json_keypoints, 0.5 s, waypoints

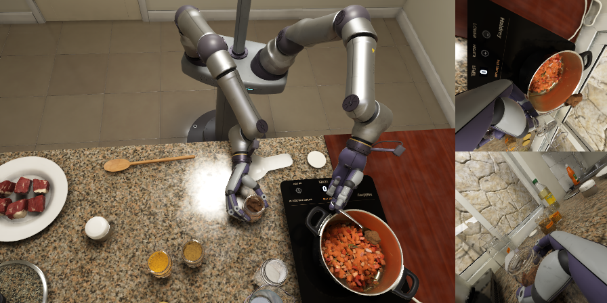R 734 191 49, 64 73 -24, 76 -66 0, 56, tips 17 13 137, 25 84 138, 5 86 138, -15 89 134. L 721 387 202, 94 -34 5, -10 -13 99, 0, tips 17 -45 136, 23 -59 138, 6 -58 138, -11 -28 71. Camera 1029 119 945, -47 -5 -88, -21 98 6
{"right": {"points": [657.1, 103.0, 77.2, 705.0, 215.8, 48.8, 762.1, 166.3, 48.8], "thumb": [16.6, 13.0, 137.0], "index": [25.5, 84.3, 138.0], "middle": [5.5, 86.0, 138.1], "ring": [-15.2, 89.0, 133.8]}, "left": {"points": [608.4, 427.3, 196.0, 720.1, 385.3, 211.7, 722.1, 387.9, 191.9], "thumb": [16.6, -45.3, 136.1], "index": [23.1, -58.8, 137.6], "middle": [5.5, -58.2, 137.7], "ring": [-11.0, -27.6, 70.6]}}

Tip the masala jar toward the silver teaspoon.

{"right": {"points": [657.1, 102.9, 77.5, 697.5, 222.2, 49.0, 769.5, 159.7, 49.1], "thumb": [16.5, 1.8, 137.0], "index": [26.6, 98.0, 138.0], "middle": [5.5, 98.9, 138.1], "ring": [-16.4, 101.5, 133.8]}, "left": {"points": [608.9, 427.3, 195.6, 721.1, 386.3, 211.1, 723.0, 388.9, 191.3], "thumb": [16.6, -53.3, 133.1], "index": [22.1, -51.8, 134.6], "middle": [5.5, -56.1, 136.3], "ring": [-10.9, -27.6, 70.9]}}
